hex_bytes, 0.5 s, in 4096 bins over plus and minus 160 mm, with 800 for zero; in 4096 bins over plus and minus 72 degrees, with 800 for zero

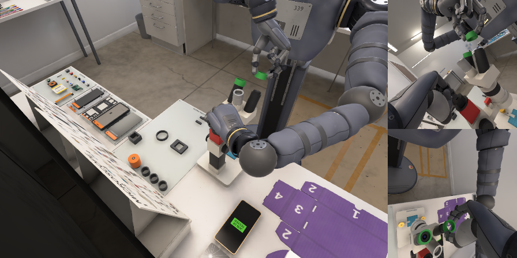R 174 397 551, -32 87 -37, 95 31 -9, 25, tips 15 26 124, 24 66 125, 6 66 125, -10 43 55, -22 42 51. L 47 489 444, -25 82 52, 22 57 -79, 0, tips 21 -44 80, 17 -48 125, 6 -44 74, -10 -40 66, -22 -39 60. Base. Camera 754, -4 75 66, 100 5 0

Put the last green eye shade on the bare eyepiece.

7E985193581B800823E4F800800800800800800800800800800800800800800800800800800800800800FFF800800800800800800800800800800800800800800800800800800
